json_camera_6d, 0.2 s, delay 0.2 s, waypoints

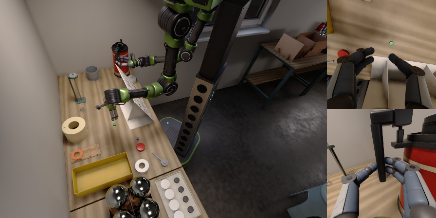R -371 -390 1414, -99 -16 0, 12 -73 68, 12, tips 0 -15 144, 12 13 146, -12 13 146. L -319 39 1093, -11 66 74, -50 -68 54, 32, tips 0 25 145, 12 -24 146, -12 -24 146. Base. Camera 1041, 11 -66 -74
{"right": {"position": [-0.371, -0.390, 1.414], "rotation": [0.109, -0.668, -0.736, 0.116, -0.727, 0.677], "gripper": 0.012, "thumb": [0.000, -0.015, 0.144], "index": [0.012, 0.013, 0.146], "middle": [-0.012, 0.013, 0.146]}, "left": {"position": [-0.319, 0.039, 1.093], "rotation": [-0.858, 0.315, -0.406, -0.503, -0.678, 0.537], "gripper": 0.032, "thumb": [0.000, 0.025, 0.145], "index": [0.012, -0.024, 0.146], "middle": [-0.012, -0.024, 0.146]}, "base": [0.000, 0.000, 0.000]}

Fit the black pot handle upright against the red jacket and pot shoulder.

{"right": {"position": [-0.372, -0.387, 1.419], "rotation": [0.110, -0.662, -0.742, 0.109, -0.734, 0.671], "gripper": 0.000, "thumb": [0.000, 0.009, 0.133], "index": [0.012, -0.011, 0.133], "middle": [-0.012, -0.011, 0.133]}, "left": {"position": [-0.318, 0.039, 1.093], "rotation": [-0.855, 0.322, -0.408, -0.509, -0.677, 0.532], "gripper": 0.032, "thumb": [0.000, 0.025, 0.145], "index": [0.012, -0.024, 0.146], "middle": [-0.012, -0.024, 0.146]}, "base": [0.000, 0.000, -0.001]}
